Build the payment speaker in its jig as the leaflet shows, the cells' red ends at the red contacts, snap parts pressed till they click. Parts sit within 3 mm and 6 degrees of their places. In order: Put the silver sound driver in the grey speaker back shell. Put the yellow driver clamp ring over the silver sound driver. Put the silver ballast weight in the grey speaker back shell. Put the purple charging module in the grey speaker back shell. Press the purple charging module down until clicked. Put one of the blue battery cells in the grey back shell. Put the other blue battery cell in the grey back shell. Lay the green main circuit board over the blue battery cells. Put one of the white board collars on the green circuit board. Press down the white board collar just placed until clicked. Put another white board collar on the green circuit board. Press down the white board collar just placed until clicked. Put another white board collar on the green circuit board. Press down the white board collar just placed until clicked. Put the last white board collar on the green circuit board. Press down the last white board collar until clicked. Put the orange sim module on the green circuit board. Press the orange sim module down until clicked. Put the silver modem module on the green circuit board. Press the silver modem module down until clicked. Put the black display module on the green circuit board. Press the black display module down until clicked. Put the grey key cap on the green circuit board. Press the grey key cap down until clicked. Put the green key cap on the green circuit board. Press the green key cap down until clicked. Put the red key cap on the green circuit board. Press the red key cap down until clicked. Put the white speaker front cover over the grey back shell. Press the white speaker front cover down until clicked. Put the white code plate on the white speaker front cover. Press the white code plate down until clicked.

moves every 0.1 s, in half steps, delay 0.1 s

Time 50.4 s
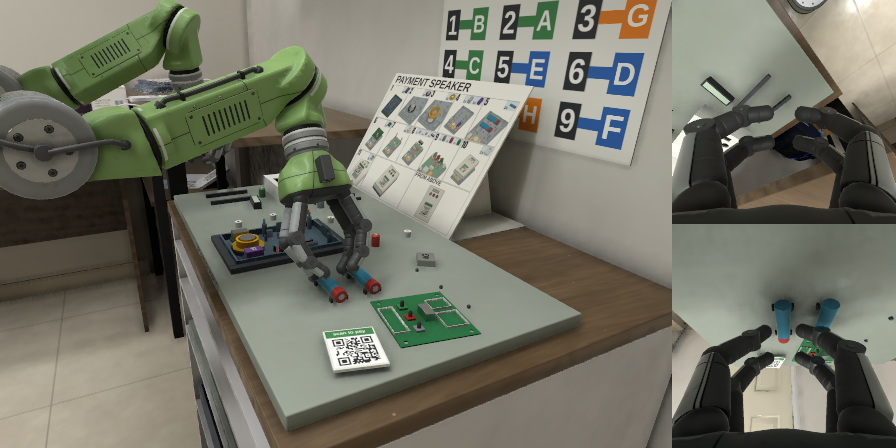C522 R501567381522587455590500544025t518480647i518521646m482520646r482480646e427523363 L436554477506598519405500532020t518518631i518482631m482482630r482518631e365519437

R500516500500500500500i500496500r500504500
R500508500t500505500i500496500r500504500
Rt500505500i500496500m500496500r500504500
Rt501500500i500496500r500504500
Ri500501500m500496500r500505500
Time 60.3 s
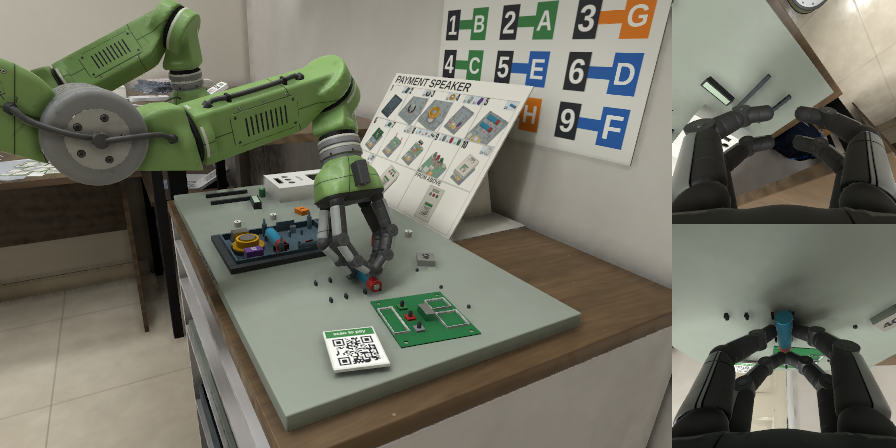C522 R513567387521587456590500544013t518487646i518516646m482507646r482496646e437520369 L436554477506598519405500532020t518518631i518482631m482482630r482518631e365519437

R485456517t500507497i500488496r500512494
R473454537t500508497m500488494
R460460557i500488495r500512494
R450474575i500487495m500487494r500513494
R441488587t500509496i500486494m500486493r500514493
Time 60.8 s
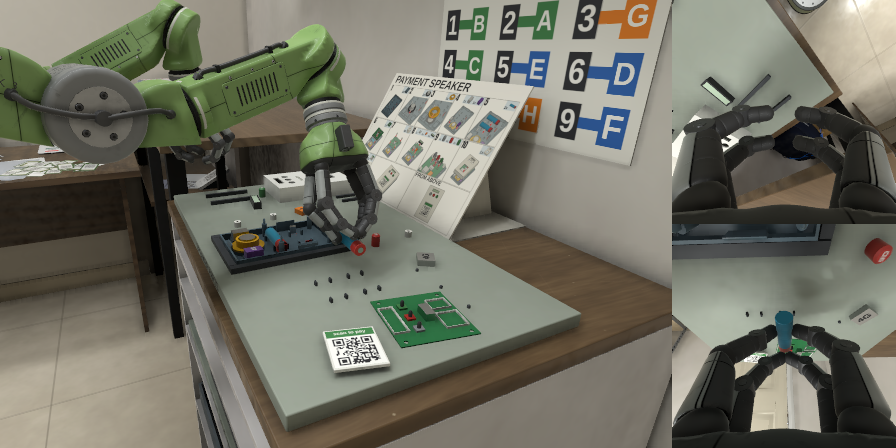C522 R505557399522587456590500544013t518486646i518515646m482507646r482496646e436515374 L436554477506598519405500532020t518518631i518482631m482482630r482518631e365519437

R438502592t500510496i500485494m500485493r500515492
R440510588t500511495i500484493m500484492r500517491
R447520575t500513495i500482492m500482491r500519490
R459526558t500514494i500480491m500480490r500520489
R473526537m500480489
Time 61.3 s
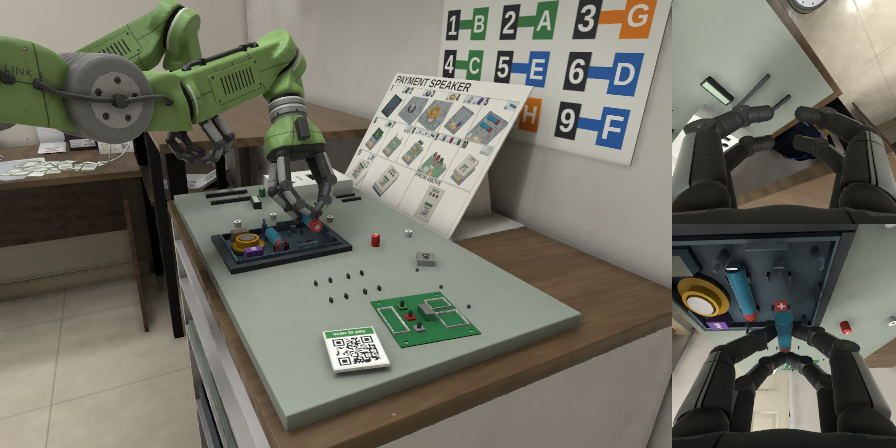C522 R490561420522587455590500544012t518487646i518515646m482507646r482496646e433514384 L436554477506598519405500532020t518518631i518482631m482482630r482518631e365519437

R485518520
R492510506
hold
hold
hold
hold
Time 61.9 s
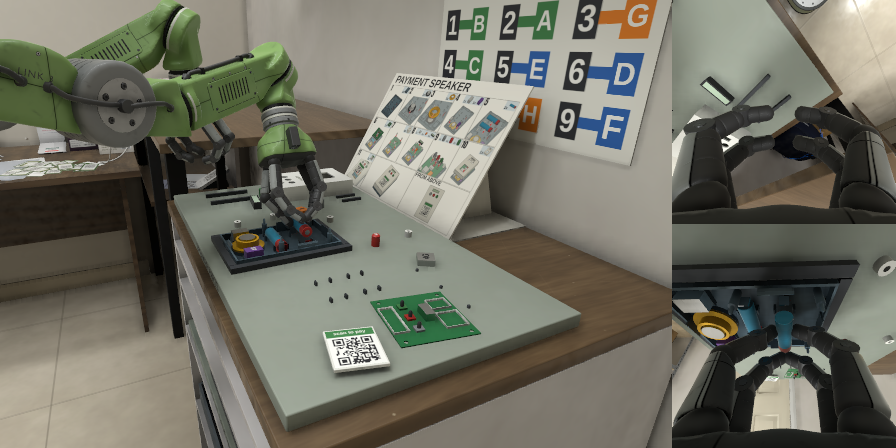C522 R488564422521587455590500544012t518487646i518515646m482506646r482496646e432515386 L436554477506598519405500532020t518518631i518482631m482482630r482518631e365519437

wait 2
R500500500496500498500
R500504500493500495500
R498508501493500495500
R497512500495502497500
R499512498
